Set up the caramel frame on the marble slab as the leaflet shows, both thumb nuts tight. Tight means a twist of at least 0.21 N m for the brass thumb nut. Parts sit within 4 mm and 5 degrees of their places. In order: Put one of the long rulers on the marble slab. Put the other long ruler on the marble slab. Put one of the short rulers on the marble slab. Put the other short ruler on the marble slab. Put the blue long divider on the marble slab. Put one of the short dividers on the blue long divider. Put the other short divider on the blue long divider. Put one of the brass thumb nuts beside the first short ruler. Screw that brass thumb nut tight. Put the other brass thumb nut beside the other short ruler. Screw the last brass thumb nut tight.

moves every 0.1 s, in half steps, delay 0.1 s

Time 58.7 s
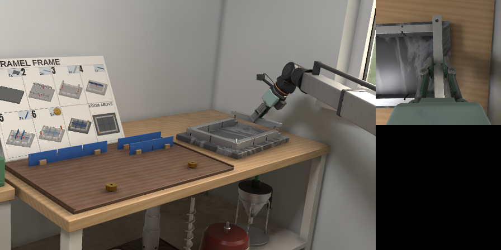C515 R570614720455582536563500578020e603568676

R502510500
R502510500
R502510502
R502510502
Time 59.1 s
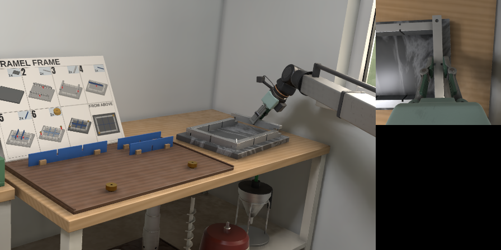C515 R571616720455582536563500578020e604570676

R502510500
R502512500
R500512500
R500512500
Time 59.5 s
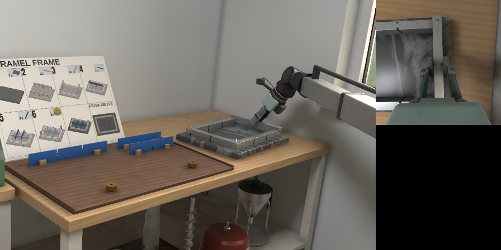C515 R571618720455582536563500578020e604572676

R500514500
R500510500
R500506500
hold
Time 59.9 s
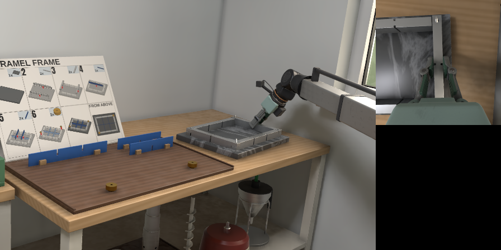C515 R571620721455582536563500577020e604574676

hold
hold
R500500500
R500502500
